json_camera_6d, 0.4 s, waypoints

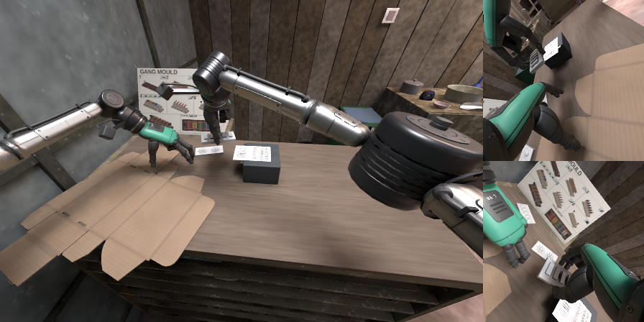R -79 -82 545, 6 76 64, -20 -62 76, 42, tips 15 14 125, 23 71 125, 6 70 126, -10 43 56, -22 42 51. L -223 2 575, 2 77 64, -98 14 -13, 96, tips 15 12 123, 24 -106 124, 7 -106 125, -10 -40 66, -22 -39 59. Base. Head 6 32. Camera 422, -1 -78 -63
{"right": {"position": [-0.079, -0.082, 0.545], "rotation": [-0.978, 0.175, -0.113, -0.199, -0.623, 0.756], "gripper": 0.042, "thumb": [0.015, 0.014, 0.125], "index": [0.023, 0.071, 0.125], "middle": [0.006, 0.070, 0.126], "ring": [-0.010, 0.043, 0.056], "little": [-0.022, 0.042, 0.051]}, "left": {"position": [-0.223, 0.002, 0.575], "rotation": [0.188, 0.627, -0.756, -0.982, 0.138, -0.129], "gripper": 0.096, "thumb": [0.015, 0.012, 0.123], "index": [0.024, -0.106, 0.124], "middle": [0.007, -0.106, 0.125], "ring": [-0.010, -0.040, 0.066], "little": [-0.022, -0.039, 0.059]}, "base": [0.000, 0.000, 0.000], "head": [0.099, 0.552]}

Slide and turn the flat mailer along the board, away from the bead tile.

{"right": {"position": [-0.103, -0.043, 0.591], "rotation": [-0.980, 0.170, -0.104, -0.190, -0.630, 0.753], "gripper": 0.027, "thumb": [0.014, 0.032, 0.122], "index": [0.024, 0.067, 0.124], "middle": [0.005, 0.056, 0.121], "ring": [-0.010, 0.043, 0.056], "little": [-0.021, 0.042, 0.051]}, "left": {"position": [-0.252, 0.032, 0.551], "rotation": [-0.272, 0.610, -0.745, -0.962, -0.162, 0.219], "gripper": 0.096, "thumb": [0.015, 0.013, 0.123], "index": [0.024, -0.106, 0.124], "middle": [0.007, -0.106, 0.125], "ring": [-0.010, -0.040, 0.066], "little": [-0.022, -0.039, 0.059]}, "base": [0.000, 0.000, 0.000], "head": [0.097, 0.552]}
